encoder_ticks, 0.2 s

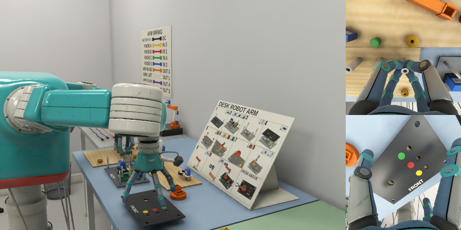R joints 69 83 -76 137 -97 75 71, 319 -301 57, 1 0 -100, -100 1 -1, 126, tips 0 -73 123, 95 0 110, 0 72 124, -96 0 109. L joints 67 54 -68 117 -102 87 31, 398 192 34, 0 0 -100, 71 -70 0, 7, tips 0 11 123, 8 0 122, 0 -9 123, -13 0 123. Torso joints 378. Base. Camera 5 -1112 450, 42 89 -19, 90 -43 -1
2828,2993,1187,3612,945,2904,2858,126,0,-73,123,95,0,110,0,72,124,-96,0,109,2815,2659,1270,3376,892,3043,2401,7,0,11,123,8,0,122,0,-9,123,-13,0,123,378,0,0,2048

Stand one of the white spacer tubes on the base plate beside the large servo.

2828,2993,1187,3612,945,2904,2858,126,0,-73,123,97,0,108,0,73,123,-96,0,109,2819,2660,1273,3377,897,3046,2401,0,0,-5,112,-14,0,107,0,14,106,13,0,106,378,0,0,2048
